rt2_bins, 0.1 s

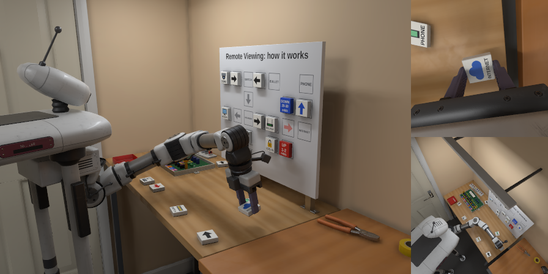R 470 -547 71, 20 -7 -98, -24 -97 1, 49. Base. Camera -317 -1136 523, 70 68 -23, 69 -72 -3

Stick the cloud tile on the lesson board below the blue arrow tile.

0 132 127 134 130 117 118 160 128 128 128
